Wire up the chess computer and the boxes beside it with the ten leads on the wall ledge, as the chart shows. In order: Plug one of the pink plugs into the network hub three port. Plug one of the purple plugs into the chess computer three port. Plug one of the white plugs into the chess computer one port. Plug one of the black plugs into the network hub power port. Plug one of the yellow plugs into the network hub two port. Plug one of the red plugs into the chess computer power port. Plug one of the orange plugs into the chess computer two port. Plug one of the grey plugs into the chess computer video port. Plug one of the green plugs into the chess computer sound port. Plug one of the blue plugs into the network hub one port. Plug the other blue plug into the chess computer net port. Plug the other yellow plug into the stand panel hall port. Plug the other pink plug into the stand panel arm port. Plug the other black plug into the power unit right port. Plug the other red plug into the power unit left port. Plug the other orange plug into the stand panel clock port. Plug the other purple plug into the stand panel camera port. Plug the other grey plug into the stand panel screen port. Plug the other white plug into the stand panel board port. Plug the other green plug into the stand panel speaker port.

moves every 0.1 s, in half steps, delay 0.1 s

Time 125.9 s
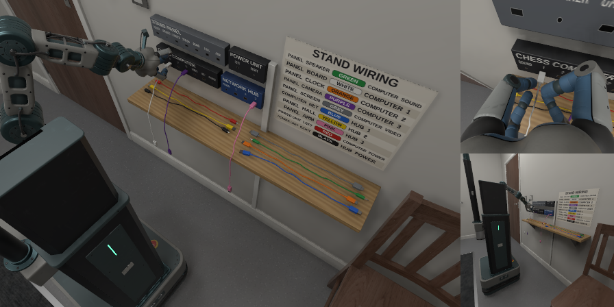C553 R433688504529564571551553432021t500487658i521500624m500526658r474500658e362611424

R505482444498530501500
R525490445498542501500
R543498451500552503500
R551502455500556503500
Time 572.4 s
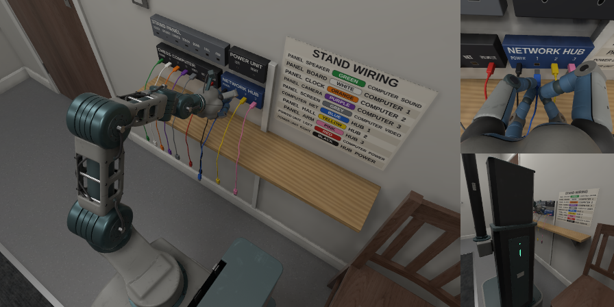C553 R498692456550558565535555424009t500486658i521500625m500514660r485500660e436615361

R500500500
hold
hold
hold
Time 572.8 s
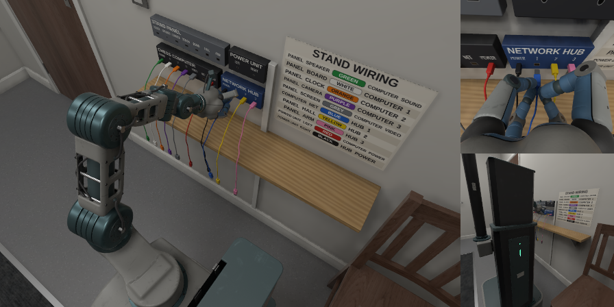C553 R498692456550558565535555424009t500486658i521500625m500514660r485500660e436615361

hold
hold
hold
hold
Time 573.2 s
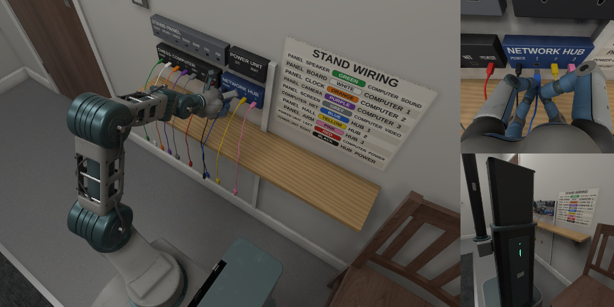C553 R498692456550558565535555424009t500486658i521500625m500514660r485500660e436615361

hold
hold
hold
hold
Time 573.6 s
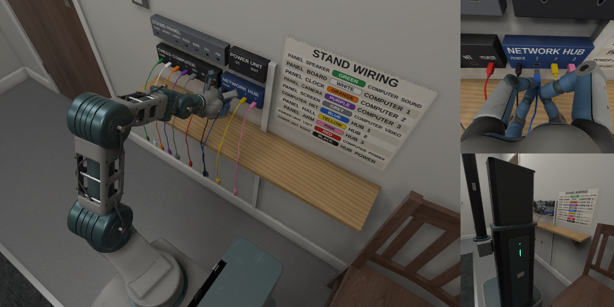C553 R498692456550558565535555424009t500486658i521500625m500514660r485500660e436615361

hold
hold
hold
hold
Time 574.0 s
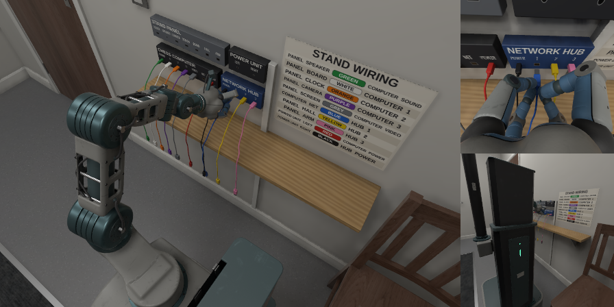C553 R498692456550558565535555424009t500486658i521500625m500514660r485500660e436615361

hold
hold
hold
R503500503498500501500
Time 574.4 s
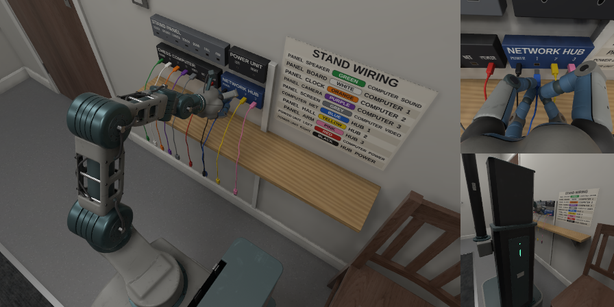C553 R498692456550558565535555424009t500486658i521500625m500514660r485500660e436615361

R505500506497500503500
R506500510494500505500
R507500512492500506500
R510500512492500506500
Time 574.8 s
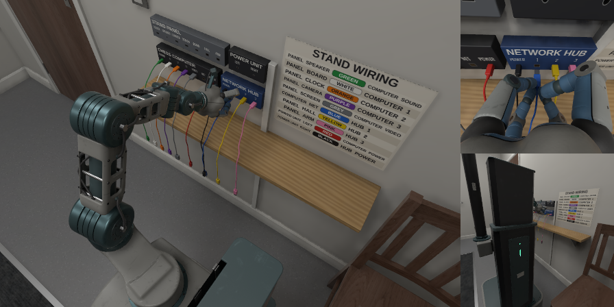C553 R499693458548562562533553422009t500486658i521500625m500514660r485500660e438616363

R510500512494500505500
R507498512
R506500510
R505500509
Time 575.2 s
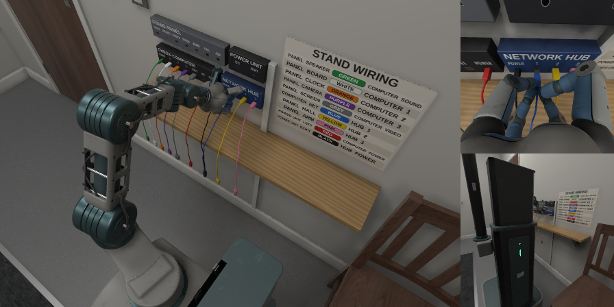C553 R501693460547565561531552420009t500486658i521500625m500514660r485500660e440616365

R505500506
R505498506500500500500
R505498506
hold
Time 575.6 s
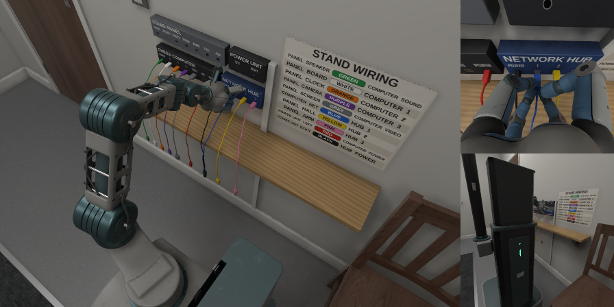C553 R501693461546565560531551420009t500486658i521500625m500514660r485500660e441617366

hold
hold
R505498506
R506498508
R511498509
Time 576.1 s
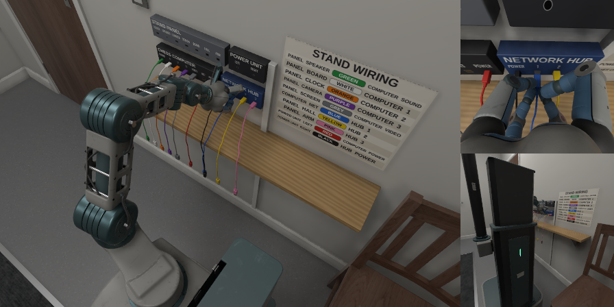C553 R502693462546565560531551420009t500486658i521500625m500514660r485500660e441617367

R511500509
R512498514
R513500515
R515498518
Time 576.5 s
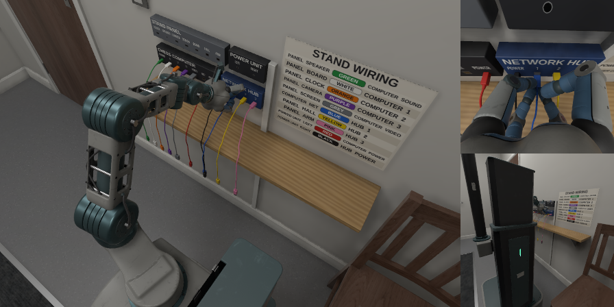C553 R502693462546566560531551420010t500486658i521500625m500514660r485500660e442617368

R518498521
R518498519
R521498519t500500499
hold
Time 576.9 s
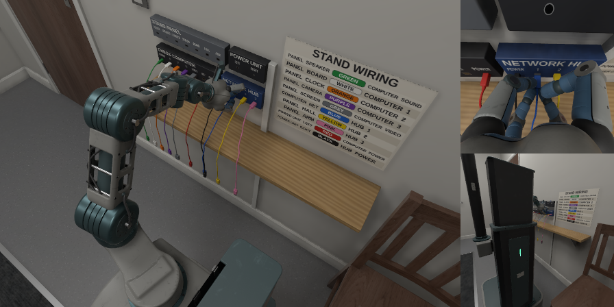C553 R503693463545567559531551420010t500486658i521500625m500515660r485500660e442618369

hold
R513498513
R508498506
R505498503
